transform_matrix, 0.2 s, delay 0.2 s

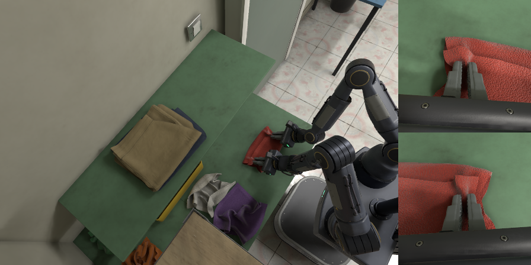R 501 -82 808, 70 12 -71, 17 -99 0, 8. L 504 84 809, 70 13 -71, 18 -98 0, 8. Base. Camera 410 489 2070, 31 -27 -91, -80 -59 -10
right matrix: 0.696 0.172 0.697 0.501 0.123 -0.985 0.121 -0.082 0.707 0.001 -0.707 0.808; gripper: 0.008
left matrix: 0.696 0.178 0.696 0.504 0.127 -0.984 0.125 0.084 0.707 0.001 -0.708 0.809; gripper: 0.008
base: 0.000 0.000 0.000

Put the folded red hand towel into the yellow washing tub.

right matrix: 0.691 0.173 0.702 0.502 0.121 -0.985 0.124 -0.082 0.712 -0.001 -0.702 0.831; gripper: 0.007
left matrix: 0.690 0.179 0.702 0.505 0.125 -0.984 0.128 0.084 0.713 -0.001 -0.701 0.833; gripper: 0.007
